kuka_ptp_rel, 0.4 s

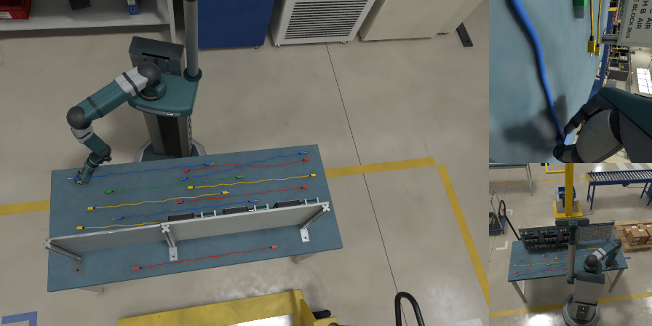R joints 42 87 101 -65 -65, 422 -361 894, 3 -76 -64, 100 7 -4, 10, tips 15 29 124, 15 65 126, 6 43 75. Torso joints 936. Base. Camera 970 397 2802, -38 5 -92, -13 98 11

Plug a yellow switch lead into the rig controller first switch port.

GRIP(0.4)
SET_thumb({thumb_x 0.5, thumb_y 5.5, thumb_z -0.9})
SET_index({index_x 1.2, index_y -7.2, index_z -0.7})
